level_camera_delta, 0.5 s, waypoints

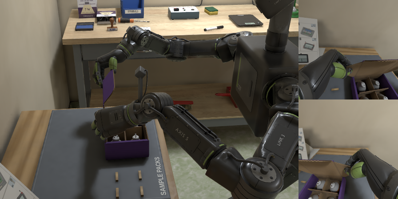R -161 576 1116, -7 72 -69, -100 -5 5, 0, tips 15 40 124, 21 52 125, 4 54 125, -13 50 122, -28 50 109. L -128 577 865, -23 72 66, 96 4 29, 0, tips 15 -40 124, 21 -54 126, 4 -56 125, -12 -51 122, -27 -52 110. Base. Camera 754, 0 50 87, 100 0 0

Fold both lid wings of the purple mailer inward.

R508501500498518503500t502519492i499491496m500495497r501496498l500500500 L507501503500482502500t502478491i499510495m501506498r501504498l500500500 B500500500
